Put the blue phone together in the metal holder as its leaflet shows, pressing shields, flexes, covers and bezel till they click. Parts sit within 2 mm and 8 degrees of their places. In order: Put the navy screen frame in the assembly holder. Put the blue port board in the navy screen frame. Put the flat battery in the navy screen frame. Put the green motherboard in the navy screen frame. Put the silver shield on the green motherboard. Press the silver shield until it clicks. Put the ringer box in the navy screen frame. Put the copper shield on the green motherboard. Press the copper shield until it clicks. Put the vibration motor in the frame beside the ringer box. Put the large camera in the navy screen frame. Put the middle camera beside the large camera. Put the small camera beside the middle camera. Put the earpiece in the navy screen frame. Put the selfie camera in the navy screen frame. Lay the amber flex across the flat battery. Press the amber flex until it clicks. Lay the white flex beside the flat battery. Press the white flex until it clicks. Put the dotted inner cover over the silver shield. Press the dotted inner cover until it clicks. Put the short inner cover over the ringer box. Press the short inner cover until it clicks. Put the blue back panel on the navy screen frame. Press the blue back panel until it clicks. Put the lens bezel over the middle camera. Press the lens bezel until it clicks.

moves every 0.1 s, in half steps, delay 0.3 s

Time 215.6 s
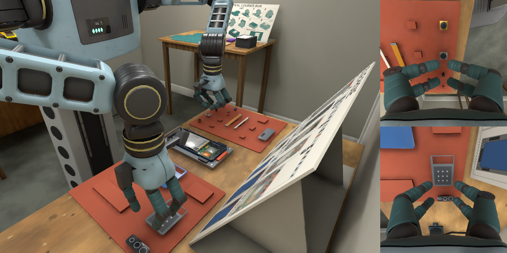C531 R483589327500600500575500434039t519472631i519527631m481527631r481472631e414507309 L519598442502600503424499564011t519513609i519486609m481486609r481514609e528509508

hold
L498500499
L496500498
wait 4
L499510502
L499520502
L499528502
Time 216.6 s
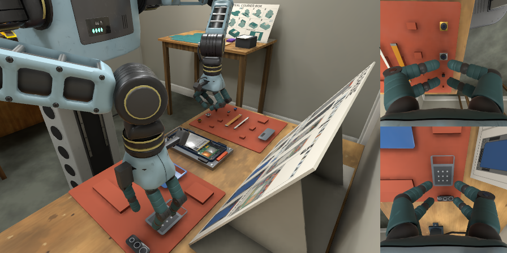C531 R483589327500600500575500434039t519472631i519527631m481527631r481472631e414507309 L519598441502600503424499564011t519513609i519486609m481486609r481514609e528509508

L499530502
L499522502
L499514502499500497500
hold
hold
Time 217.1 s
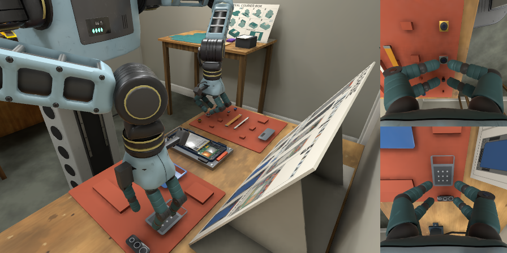C531 R483589327500600500575500434039t519472631i519527631m481527631r481472631e414507309 L519602442502600503423499564011t519513609i519486609m481486609r481514609e529511506

hold
hold
Lt500495500i500505500m500505500r500495500
hold
Lt500495500i500505500m500505500r500495500
Lt500501500i500499500m500505500r500495500
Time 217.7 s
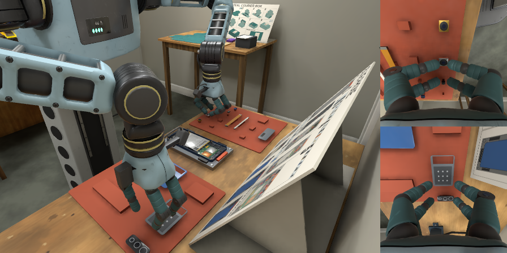C531 R483589327500600500575500434039t519472631i519527631m481527631r481472631e414507309 L519604442503600503424500564010t519513609i519487609m481487609r481513609e529511506

Lm500505500r500495500
Lt500498499i500502499m500501499r500499499
L499498502t500496498i500504498m500502497r500498497
L497492501
L499486502
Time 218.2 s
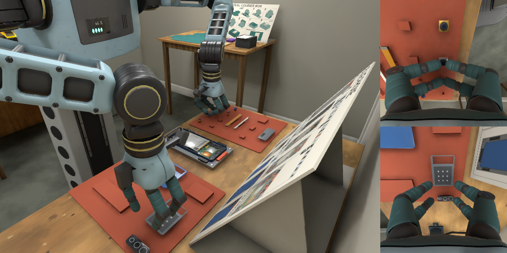C531 R483589327500600500575500434039t519472631i519527631m481527631r481472631e414507309 L519604442502600503424500564006t519511609i519488609m481493610r481507610e529511506

L500480500m500501499r500499499
L499480502i500505497
L497484501
hold
hold
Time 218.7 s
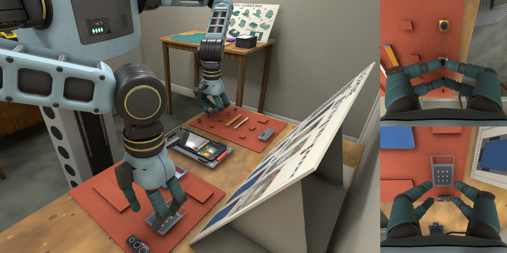C531 R483589327500600500575500434039t519472631i519527631m481527631r481472631e414507309 L519601442503600503424500564005t519509609i519488609m481493608r481507608e529511507

hold
hold
L499480497
L499464488
L505458452496500498500
L509462411495500496500
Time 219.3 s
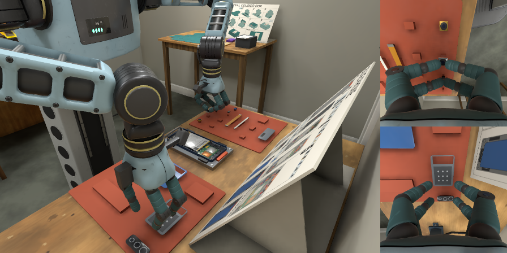C531 R483589327500600500575500434039t519472631i519527631m481527631r481472631e414507309 L519599442503600503423500564005t519509609i519488609m481493608r481507608e528510507

L513472374493500492500
L514482349491500491500
L514492336491500491500e519504352
L513500333489500490500
L513508338489500490500
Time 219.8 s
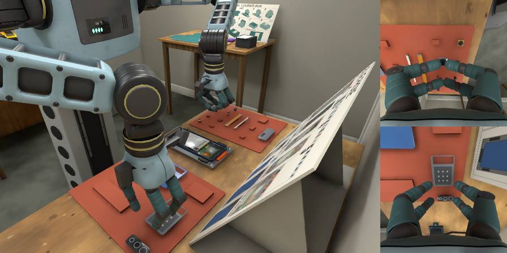C531 R483589327500600500575500434039t519472631i519527631m481527631r481472631e414507309 L521593428505600501424503564005t519509609i519488609m481493608r481507608e531508499

L510516352489502490500
L508528391
L506536432
L502532468495500496500
hold
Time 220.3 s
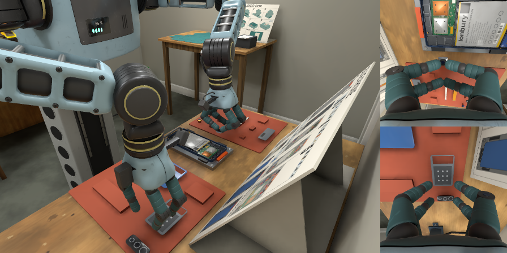C531 R483589327500600500575500434039t519472631i519527631m481527631r481472631e414507309 L524594396511599496424511564005t519509609i519488609m481493608r481507608e533510471

hold
hold
hold
hold
L501500503
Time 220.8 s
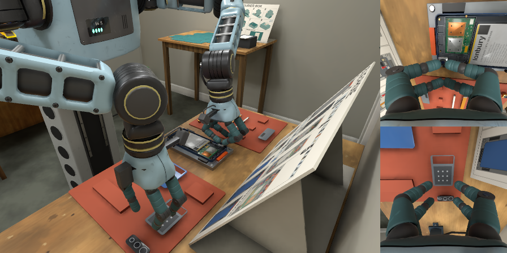C531 R483589327500600500575500434039t519472631i519527631m481527631r481472631e414507309 L525599390513599494424514564005t519509609i519488609m481493608r481507608e531514463

hold
L500506504
L500514504
L500516504
L500516504
hold
Lt500498499i500506496
L499502502
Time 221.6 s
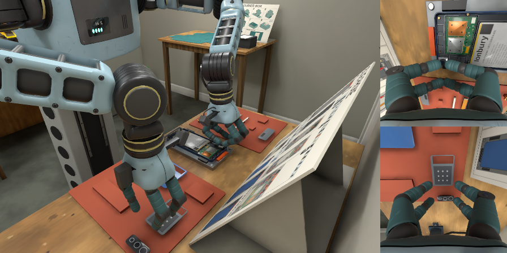C531 R483589327500600500575500434039t519472631i519527631m481527631r481472631e414507309 L525601390513599494424514564005t519509609i519488609m481493608r481507608e531515463

hold
hold
hold
hold
hold
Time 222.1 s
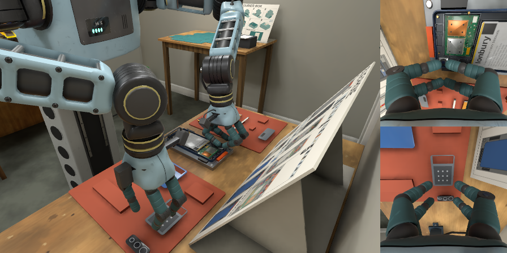C531 R483589327500600500575500434039t519472631i519527631m481527631r481472631e414507309 L525602390513599494424514564005t519510610i519489609m481493608r481507608e531516462

L500500504
hold
hold
hold
L499498502500502500500
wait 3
L499500502
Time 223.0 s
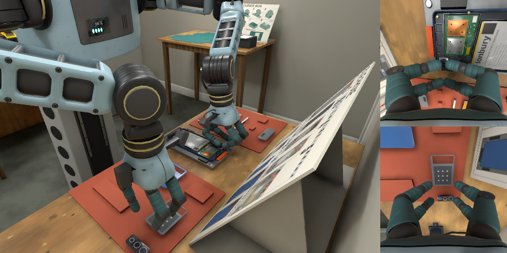C531 R483589327500600500575500434039t519472631i519527631m481527631r481472631e414507309 L525602390513599494425514564005t519510610i519489609m481493608r481507608e531516463

Lt500497498i500504497
hold
hold
L498498504
L498496504501500498500
L499498502
L499500502
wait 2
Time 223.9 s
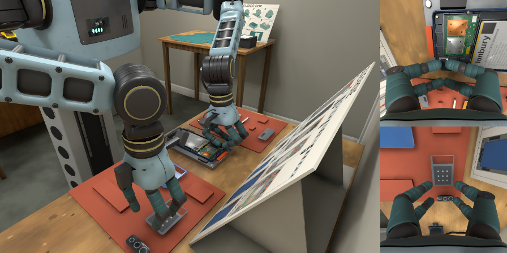C531 R483589327500600500575500434039t519472631i519527631m481527631r481472631e414507309 L525602390513599494425514565005t519510610i519489609m481493608r481507608e531516463

hold
L499498502497498501500
hold
hold
L498500504
hold
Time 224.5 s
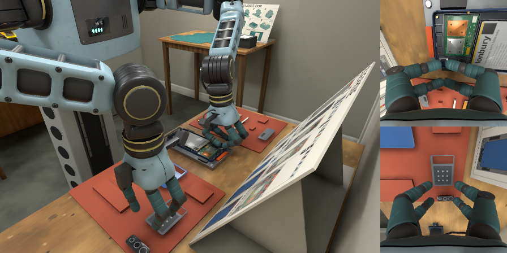C531 R483589327500600500575500434039t519472631i519527631m481527631r481472631e414507309 L525602390513599493425514564005t519510610i519489609m481493608r481507608e531516463

hold
L499500502
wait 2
Li500503498
Lt500499500i500501500m500501500r500499500
Lt500501500i500499500m500499500r500501500
Lt500504500i500497500m500497500r500503500
Li500496500m500496500r500504500
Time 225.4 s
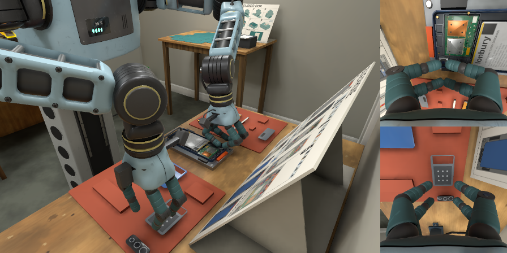C531 R483589327500600500575500434039t519472631i519527631m481527631r481472631e414507309 L525602390513599493424514564005t519510610i519489609m481493608r481507608e531516463

hold
hold
Li500498501
L499498502i500498501
L499490502i500498501
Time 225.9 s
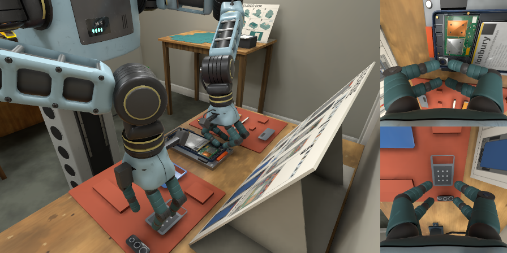C531 R483589327500600500575500434039t519472631i519527631m481527631r481472631e414507309 L525602390513599493425514564011t519514610i519486608m481490608r481510608e531516463

L501480503i500497501
L501472503i500500501m500499500r500501500
L500470504i500502500m500498500r500502500
L498478504m500498501r500502501
hold
